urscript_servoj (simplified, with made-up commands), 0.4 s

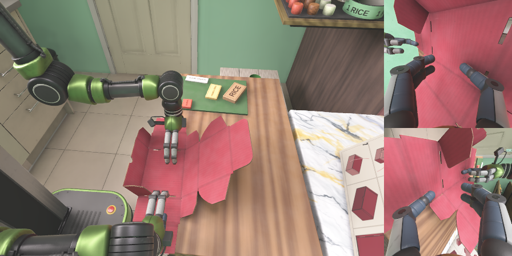R joints -5 4 91 15 -90 -86, 498 -41 63, 2 83 -56, -7 56 82, 49, tips 0 -34 146, 12 33 147, -12 32 147. L joints 5 5 88 8 -93 -94, 500 137 39, 2 -74 -67, 1 67 -74, 47, tips 0 32 144, 12 -33 147, -12 -33 147. Torso joints 606. Base. Camera 599 -277 663, -5 66 -75, 100 7 -1
right: servoj([-0.0890, 0.0726, 1.5806, 0.2657, -1.5624, -1.5048])
right: rq_move(155)
right: set_thumb([0.000, -0.034, 0.146])
right: set_index([0.012, 0.033, 0.147])
right: set_middle([-0.012, 0.032, 0.147])
left: servoj([0.0873, 0.0940, 1.5349, 0.1427, -1.6193, -1.6443])
left: rq_move(159)
left: set_thumb([0.000, 0.032, 0.144])
left: set_index([0.012, -0.033, 0.147])
left: set_middle([-0.012, -0.033, 0.147])
set_torso([0.606])
set_base([0.000, 0.000, 0.0000])

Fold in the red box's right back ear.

right: servoj([-0.1017, 0.3411, 1.1779, 0.2617, -1.4824, -1.5078])
right: set_middle([-0.012, 0.033, 0.147])
left: servoj([0.0906, 0.0877, 1.5156, 0.1387, -1.6146, -1.6451])
left: rq_move(88)
left: set_thumb([0.000, 0.067, 0.143])
set_torso([0.605])
set_base([0.000, 0.000, -0.0003])
